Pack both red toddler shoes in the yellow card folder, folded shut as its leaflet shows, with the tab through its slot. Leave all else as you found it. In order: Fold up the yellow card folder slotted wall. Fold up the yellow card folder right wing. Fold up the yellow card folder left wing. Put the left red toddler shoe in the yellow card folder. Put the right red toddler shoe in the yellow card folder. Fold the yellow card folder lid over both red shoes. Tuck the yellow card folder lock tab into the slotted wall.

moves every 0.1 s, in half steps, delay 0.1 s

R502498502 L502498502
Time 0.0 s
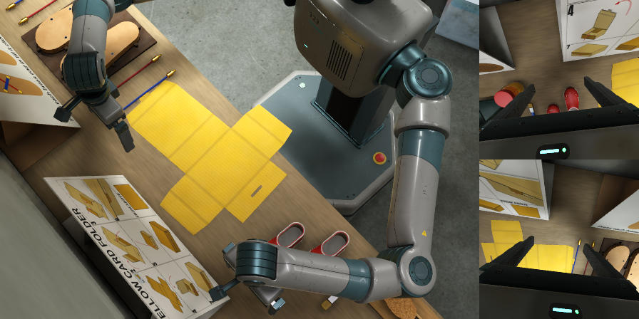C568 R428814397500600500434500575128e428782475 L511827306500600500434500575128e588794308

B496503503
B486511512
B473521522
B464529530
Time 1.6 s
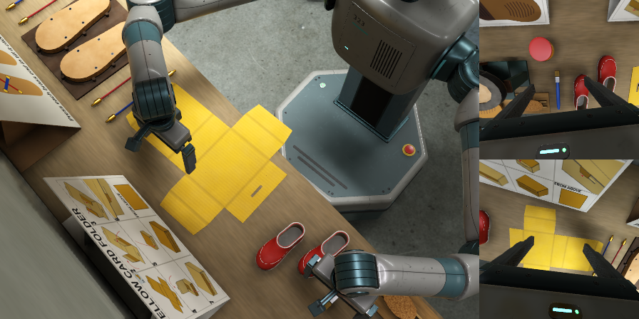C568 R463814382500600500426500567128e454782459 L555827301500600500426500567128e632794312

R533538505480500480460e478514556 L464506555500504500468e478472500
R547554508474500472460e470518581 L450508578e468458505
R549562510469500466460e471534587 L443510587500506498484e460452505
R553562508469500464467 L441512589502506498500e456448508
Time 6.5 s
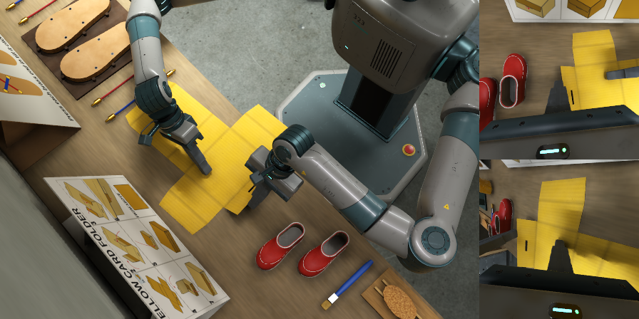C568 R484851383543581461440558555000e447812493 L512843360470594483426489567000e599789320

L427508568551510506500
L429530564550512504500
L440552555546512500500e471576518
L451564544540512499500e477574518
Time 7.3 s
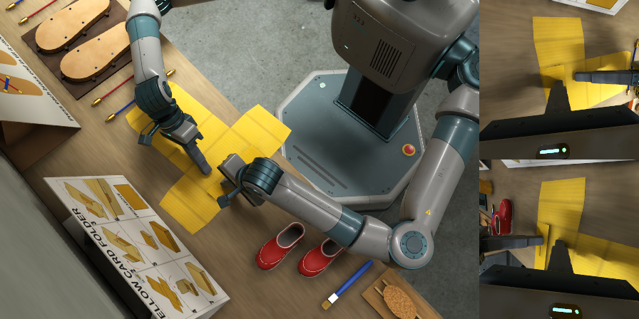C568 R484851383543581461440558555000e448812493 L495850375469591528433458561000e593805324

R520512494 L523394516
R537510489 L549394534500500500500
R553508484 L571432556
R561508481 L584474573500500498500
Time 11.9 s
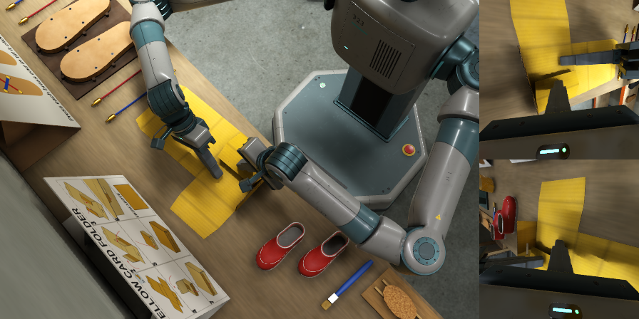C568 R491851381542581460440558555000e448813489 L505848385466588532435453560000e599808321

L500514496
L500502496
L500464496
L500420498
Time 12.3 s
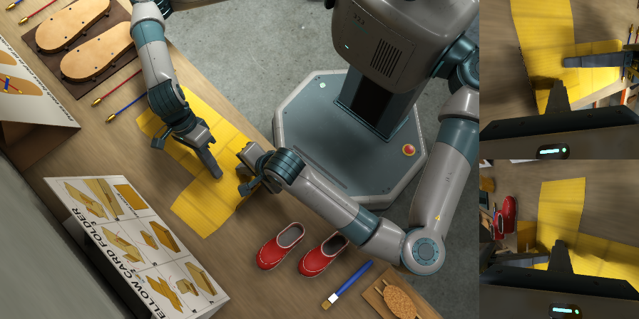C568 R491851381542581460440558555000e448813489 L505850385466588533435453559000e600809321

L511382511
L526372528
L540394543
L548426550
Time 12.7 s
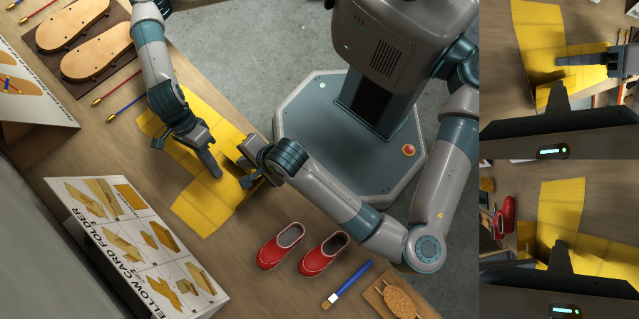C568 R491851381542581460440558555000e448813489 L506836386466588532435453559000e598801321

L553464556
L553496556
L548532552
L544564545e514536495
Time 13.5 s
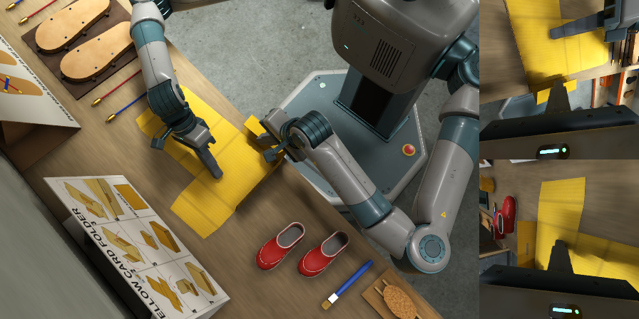C568 R491851381542581460440558555000e448813489 L519839400465588532435453559000e599801320

L487496483500500500500
L465472459
L445470436
L436482427
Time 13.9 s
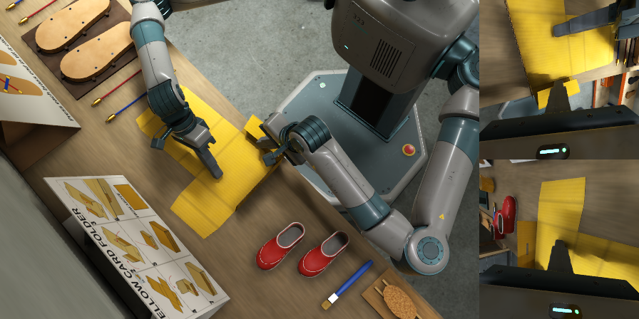C568 R491851381542581460440558555000e448813489 L517841397466588532435453559000e600802320

L447492440
R506510502 L467490463
R502494502504498504500 L489462485
R496478500509498507500 L500442498
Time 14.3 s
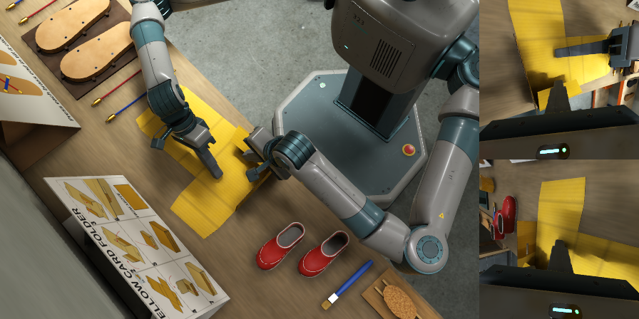C568 R491851381542581460440558555000e448813489 L509840389466588532435453559000e599802321

R480476480513494517500 L498476502505500508500
R460478455518490525500 L496532504509500511500
R448488434523486530500 L500582506
R440494423525484534500 L509600509507500507500
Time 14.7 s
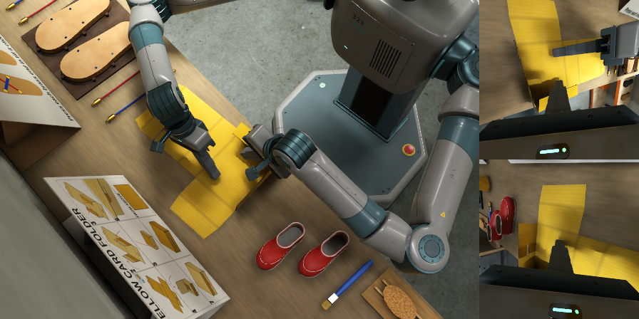C568 R488849378538586466435551556000e448809483 L508836389464587534436451559000e600801320

R437496421525482536500 L511582513
R435494421525482536500 L511558511
R433494421525482538500 L506536505
R433494421525484538500 L504528502
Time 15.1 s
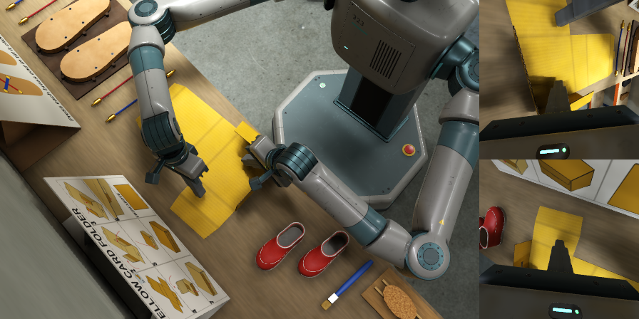C568 R479849366525595481422531555000e452801462 L509849390461585536437447557000e603812320

R431494419523484538500 L502518502
R436496423523484536500 L502512502
R451512444519488531500 L502512502
R471528468514492523500
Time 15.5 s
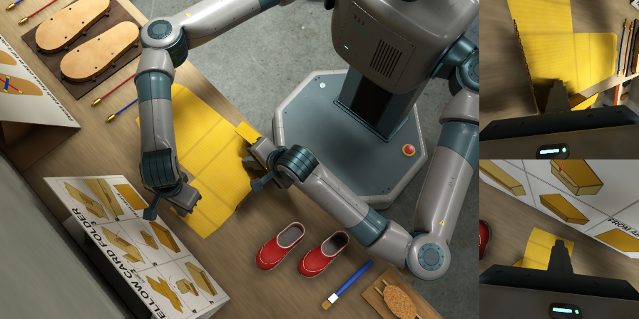C568 R468848354508600495414509550000e462792441 L509851390460584536438446557000e604814320

R485526487507496515500
R494518497
hold
hold
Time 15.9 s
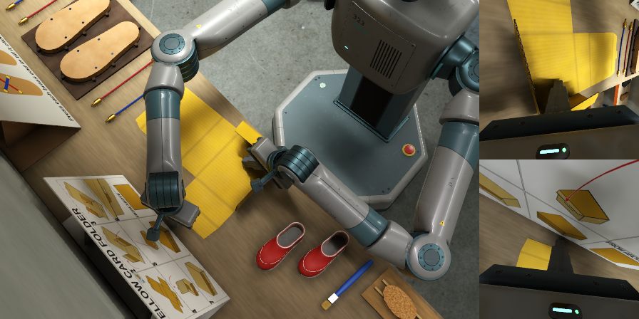C568 R464852350498600502412497547000e468791433 L509852390460584537438446557000e604814320

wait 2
R500498502
hold
R502496504
hold
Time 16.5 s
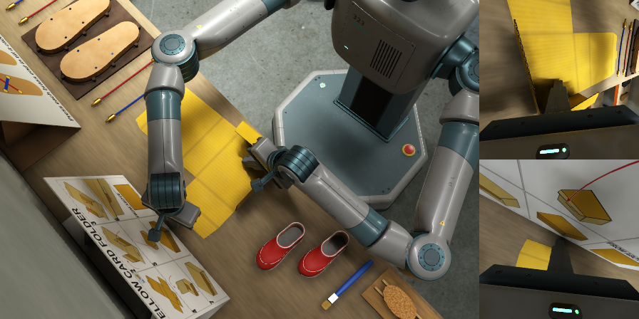C568 R464852349497600502412497547000e468791433 L509852390460584537438446557000e604814320

hold
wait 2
R500504500498502500500
R500510500
R502510504
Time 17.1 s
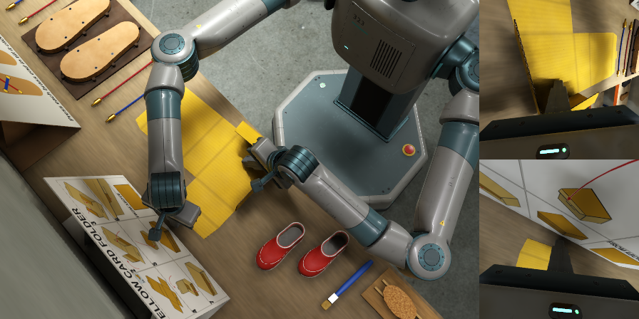C568 R464852350497600502412497547000e468791433 L509852390460584537438446557000e604814320

R505506508
R509502511
R511502513500500498500
R509498511495500486500
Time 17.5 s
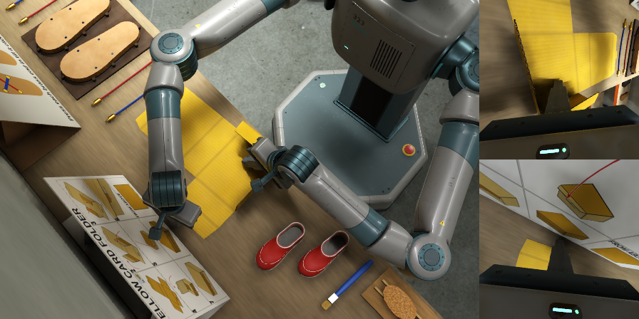C568 R465853350497600501412497548000e467792435 L509852390460584537438446557000e604814320

R509494509488500473500
R507490507481500461500
R507486507478500456500
R507486507476510458500
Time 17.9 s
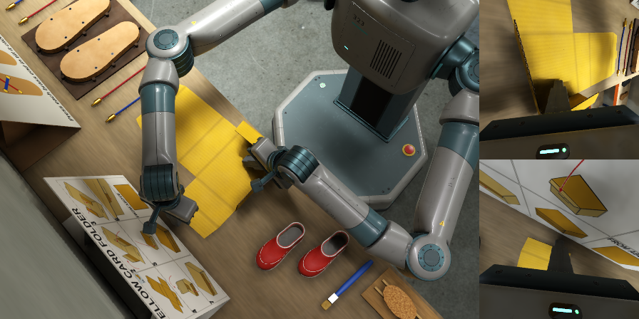C568 R465852351507600495413508548000e464794439 L509852391461584537438446557000e604814320

R505482510479522462500
R507474511479532466500
R509462515481536469500
R514442523484530473500
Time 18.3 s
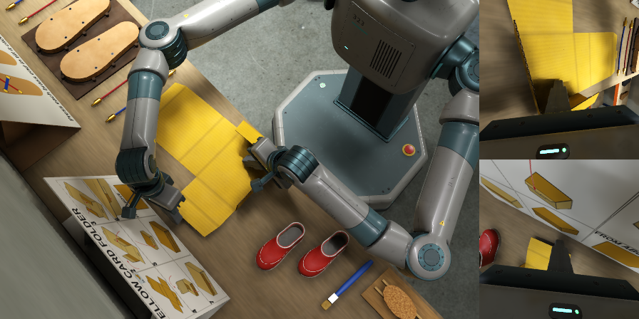C568 R465850351526595481421532553000e459799448 L509852391461584537438446557000e604814320

R523422534486520479500
R540408551
R553404564495504492500
R560422567
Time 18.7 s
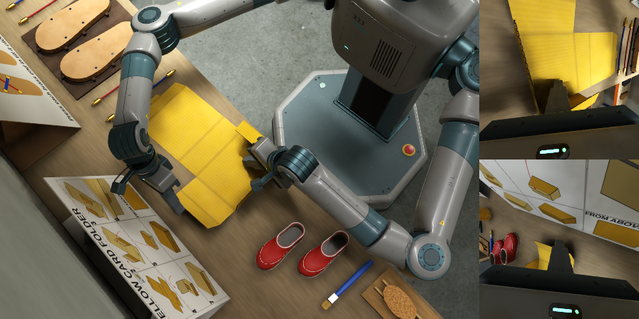C568 R468840355533589469434545559000e454800459 L509852391461584537438446557000e604814320

R560446567
R555468564e484490549
R557480564502500498500e486490545
R568496575 Le498498500
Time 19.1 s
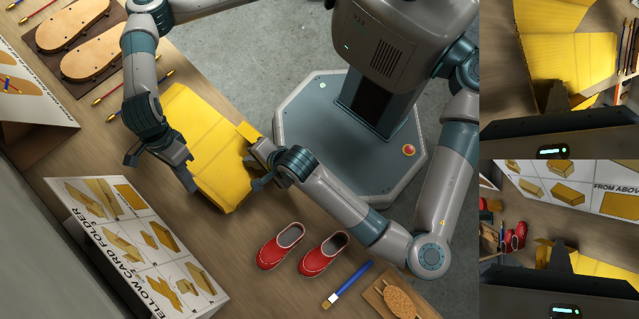C568 R478829367534588467435547560000e450796470 L509852391461584537438446557000e604814320

R581518588
R584548593
R579574588
R562586567
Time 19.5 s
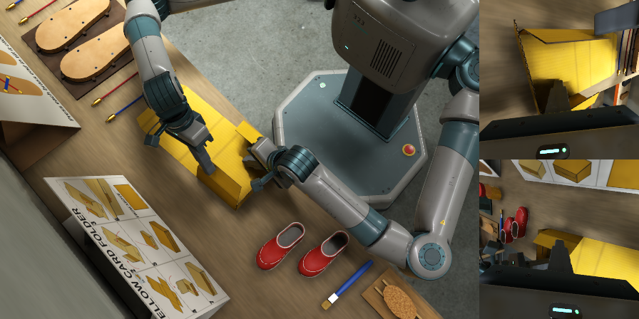C568 R488831378533588467435547560000e448797478 L509852391461584537438446557000e604813320

R542586545
R529582530
R520574520
R513554515
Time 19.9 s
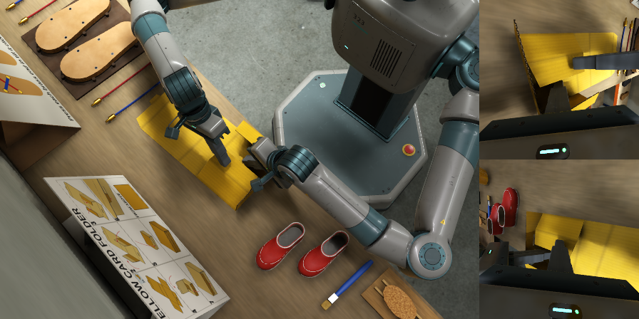C568 R496844386534588468435547560000e447805486 L509852391461584537438446557000e605813320

R509532507
hold
R504502504
R504464504
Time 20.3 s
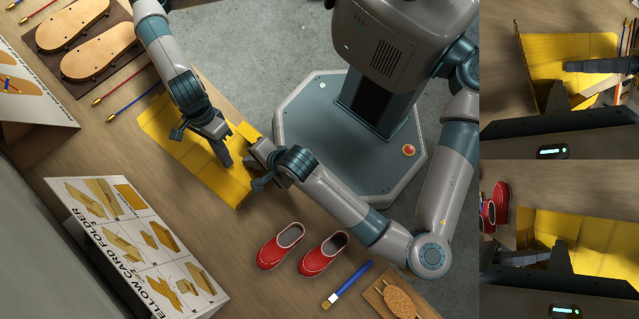C568 R498850388534588467435547559000e447809488 L509852391461584537438446557000e604813320

R502420502
R491384489
R478374474
R465396459e502442454
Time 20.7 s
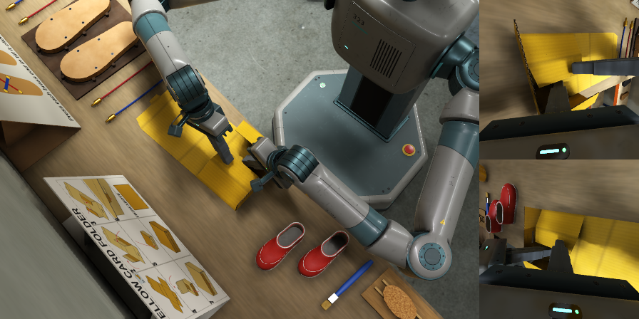C568 R497841388534588468435547560000e447804486 L509852391461584537438446557000e604813320

R456426451e504456455
R451462446
R451494446
R456532449
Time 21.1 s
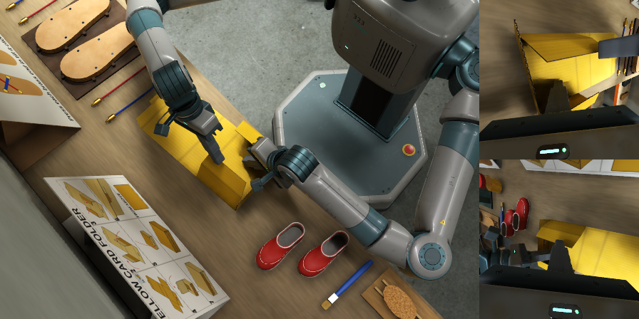C568 R491828381535588468435547560000e447796479 L509852391461584537438446557000e604813320

R460566455
R469592464
R478598474
R487574483
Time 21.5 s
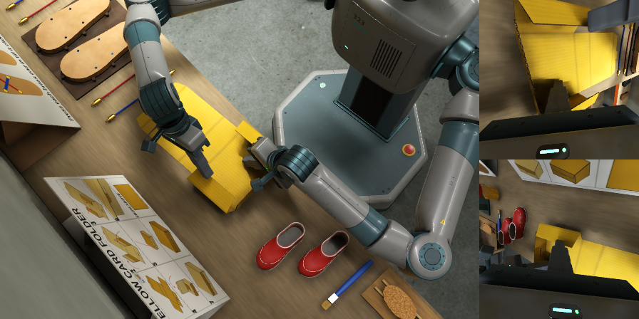C568 R485835374535588469435547560000e448800475 L509852391461584537438446557000e604813320

R498538494
R518498519
R540472543
R557470564
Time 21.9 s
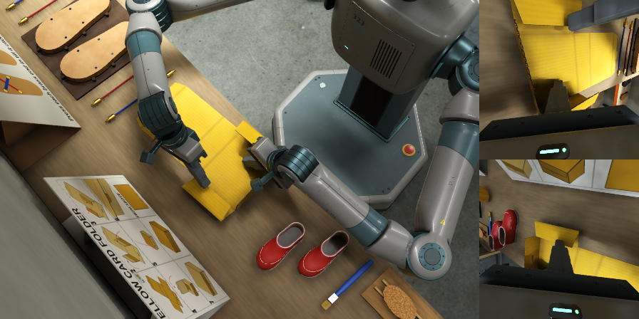C568 R484843373534588468435547560000e449804476 L509852391461584537438446557000e604813320

R566482573
R553492560e491494543
R535490537 L500508500
R515462515 L500492498
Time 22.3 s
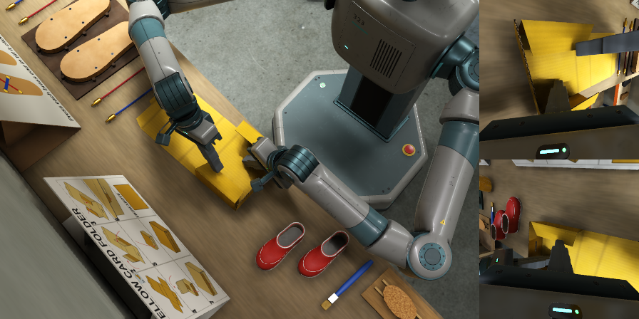C568 R492840382534588468435547560000e447803482 L509852391461584537438446557000e605813320

R501438508 L498470498
R474442530506498505500 L488432499493500493500
R451464564511500511500 L482394501489500489500
R429488594515500517500 L492380497482500481500
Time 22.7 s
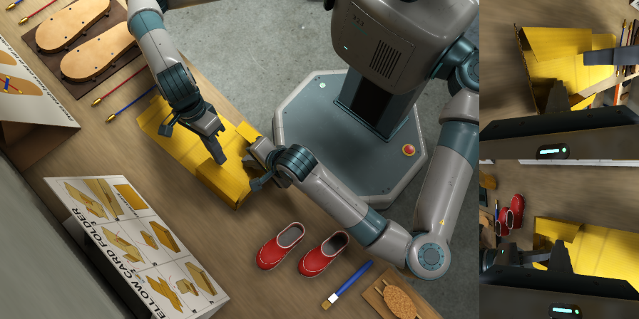C568 R492832386533589469434545560000e446798485 L508846390462585536437448558000e600807321

R421504609516500519500 L513386483478500478511
R419512611518500519500 L544420454478502478500
R421516611518500519500e497482583 L570456428480504480520
R423520611520500518500e500486578 L589484406483506483500e564466473
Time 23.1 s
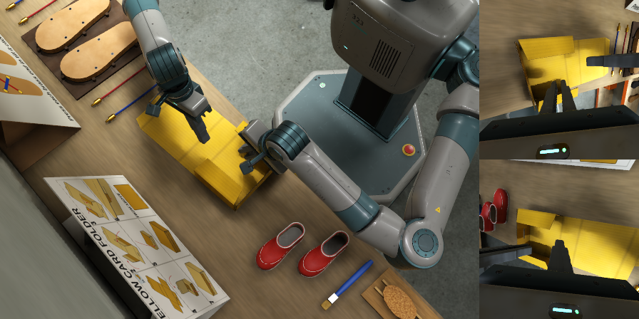C568 R480833402524594476431534564000e445795498 L510830387472592526432462563022e596791321

R425522610520500520500 L596496398485508485510e578474470
R425526612520500520500 L596498396485508485500
R425528614520500520500 L596502398485508485511
R425528614518500519500 L598502396485508485500
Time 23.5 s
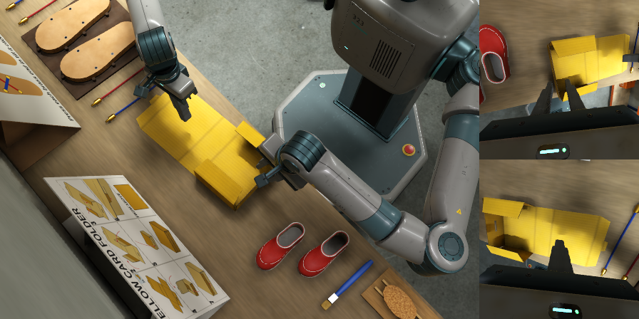C568 R469836417516598485428522566000e446793508 L522829373480596520432472567032e606788317

R425528614518500519500 L598502396485508485511
R425526614518500519500 L598500394485508485500
R429524608518500519500 L598500396485508485511
R448518580513500515500 L598500396485508485500
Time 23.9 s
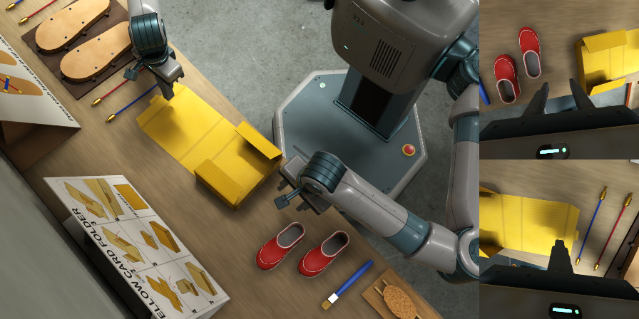C568 R457841435506600493427509568000e448794521 L537830357487598513433482572054e619787314

R472510546509500509500 L598500396485508485511e580484491
L598502394485508485500e586466495
L594502398485508485500e582468497
L568498426e558478499
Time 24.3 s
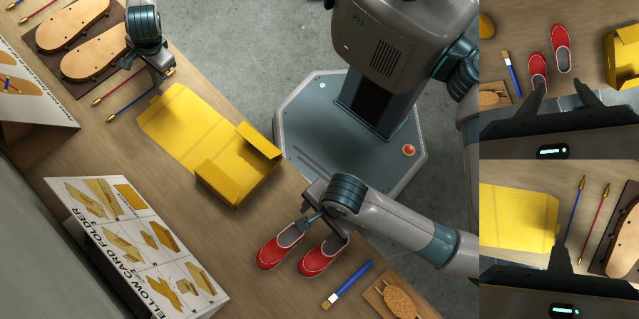C568 R450843444500600499426501568000e449794528 L552830340495600505436493576076e633785312

L541498459e532492499
hold
L508500495498500498500
L504500500
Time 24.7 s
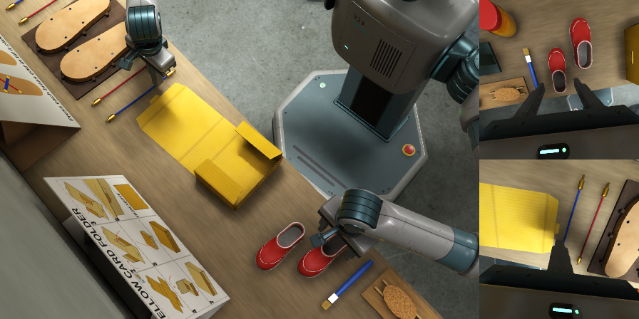C568 R450843445500600499426500568000e449794528 L560830331500600501437499578076e641782312

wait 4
R502498500
hold
L502498502
hold
hold
L500542504
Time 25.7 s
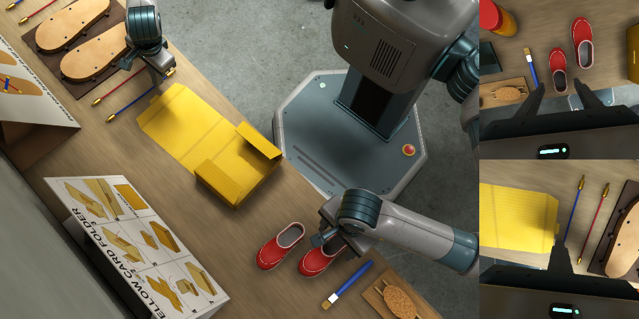C568 R450843444500600500426500568000e449794528 L560830331500600501437500578076e641782312

L498584504498500500500
R502498500 L500610504
L500602502
L502570502
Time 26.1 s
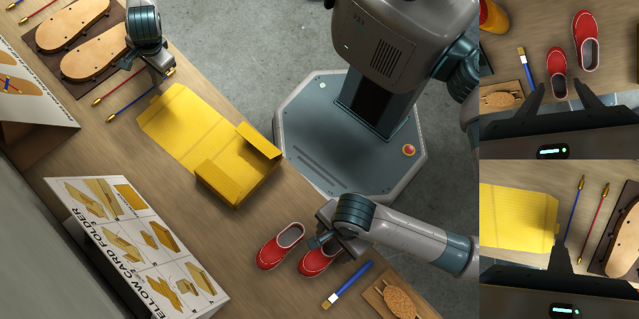C568 R450843444500600500426500568000e449794528 L560842331501600500437500578076e641787311

hold
hold
hold
hold
